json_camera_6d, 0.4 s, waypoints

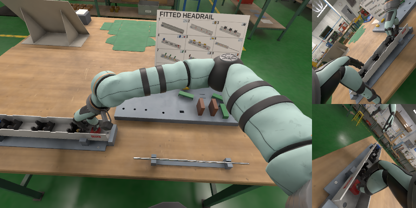R -218 82 495, -4 65 76, -100 -5 -1, 5, tips 12 27 104, 13 52 106, 5 37 62. L -445 87 342, -5 65 76, -13 75 -65, 81, tips 13 10 103, 18 -89 104, 3 -90 105. Base. Head -18 42. Camera 468, 4 -65 -76
{"right": {"position": [-0.218, 0.082, 0.495], "rotation": [-0.033, 0.757, -0.653, -0.999, -0.049, -0.006], "gripper": 0.005, "thumb": [0.012, 0.027, 0.104], "index": [0.013, 0.052, 0.106], "middle": [0.005, 0.037, 0.062]}, "left": {"position": [-0.445, 0.087, 0.342], "rotation": [0.990, 0.129, -0.050, -0.130, 0.749, -0.650], "gripper": 0.081, "thumb": [0.013, 0.010, 0.103], "index": [0.018, -0.089, 0.104], "middle": [0.003, -0.090, 0.105]}, "base": [0.000, 0.000, 0.000], "head": [-0.313, 0.729]}

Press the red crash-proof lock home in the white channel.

{"right": {"position": [-0.218, 0.081, 0.494], "rotation": [-0.032, 0.757, -0.653, -0.999, -0.051, -0.009], "gripper": 0.005, "thumb": [0.014, 0.026, 0.105], "index": [0.013, 0.052, 0.106], "middle": [0.005, 0.037, 0.062]}, "left": {"position": [-0.447, 0.086, 0.345], "rotation": [0.991, 0.127, -0.052, -0.130, 0.748, -0.651], "gripper": 0.081, "thumb": [0.013, 0.010, 0.103], "index": [0.018, -0.089, 0.104], "middle": [0.003, -0.090, 0.105]}, "base": [0.000, 0.000, 0.000], "head": [-0.313, 0.729]}
